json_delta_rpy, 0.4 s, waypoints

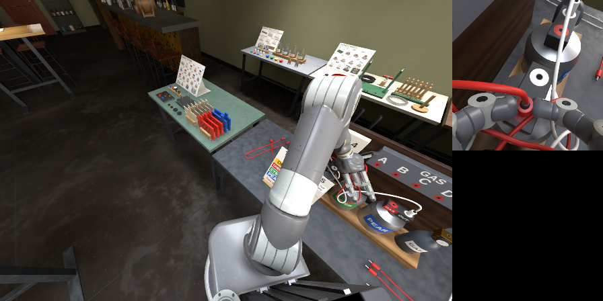R 241 -576 1003, -48 -55 -68, -80 59 9, 11, tips 0 -21 158, 30 114 166, 0 13 160, -30 118 163. Base. Camera 15 141 1668, 62 -12 -77, -19 -98 0

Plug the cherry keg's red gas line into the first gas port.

{"arm": {"position": {"x": -0.6, "y": 0.7, "z": 13.5}, "rotation": {"roll": 0.0, "pitch": 0.1, "yaw": 0.0}, "grip": 0.00, "thumb": {"thumb_x": 0.0, "thumb_y": 15.0, "thumb_z": -8.1}, "index": {"index_x": 0.0, "index_y": -5.5, "index_z": 4.3}, "middle": {"middle_x": 0.0, "middle_y": -22.1, "middle_z": -13.9}, "ring": {"ring_x": 0.0, "ring_y": -13.1, "ring_z": 8.8}}}
